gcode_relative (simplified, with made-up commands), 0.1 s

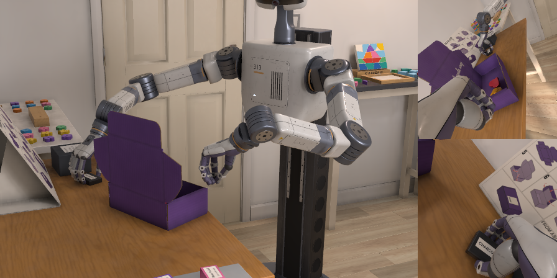R 658 -316 835, 0 0 -100, 100 3 0, 45, tips 16 17 124, 21 77 125, 4 77 125, -12 76 122, -28 74 109. L 627 202 952, 3 -17 -98, -15 97 -17, 0, tips 14 -43 122, 22 -52 126, 4 -50 125, -13 -51 122, -27 -53 110. Base. Camera 1713 1162 1493, -71 -64 -28, -67 74 0

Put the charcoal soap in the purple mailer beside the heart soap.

T1 G91 G1 X0.0 Y0.1 Z4.0 A0.0 B0.0 C0.0 S30.7
